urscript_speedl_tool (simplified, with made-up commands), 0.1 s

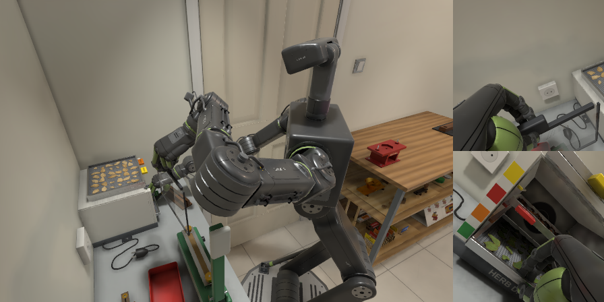R -334 759 872, -45 88 -15, -78 -47 -42, 5, tips 16 36 123, 24 57 126, 6 56 126, -10 43 56, -22 42 51. L -178 406 607, -22 96 19, 85 9 53, 7, tips 15 -37 123, 23 -59 125, 6 -58 125, -10 -43 56, -22 -42 51. Base. Camera 814, -1 51 86, 100 1 0

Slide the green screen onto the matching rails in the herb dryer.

right: speedl(in_tool([-0.003, -0.003, 0.004, 0.00, 0.00, 0.00]), a=5)
right: rq_move(203)
right: set_thumb([-0.001, -0.030, 0.008])
right: set_index([-0.001, 0.027, 0.003])
right: set_middle([0.001, 0.028, 0.001])
right: set_ring([0.000, -0.016, 0.020])
right: set_little([-0.002, -0.005, 0.015])
left: speedl(in_tool([0.000, 0.000, 0.000, 0.00, 0.00, 0.00]), a=5)
left: rq_move(255)
left: set_thumb([0.000, 0.000, 0.000])
left: set_index([0.000, 0.000, 0.000])
left: set_middle([0.000, 0.000, 0.000])
left: set_ring([0.000, 0.000, 0.000])
left: set_little([0.000, 0.000, 0.000])
set_base([0.000, 0.000, 0.00])
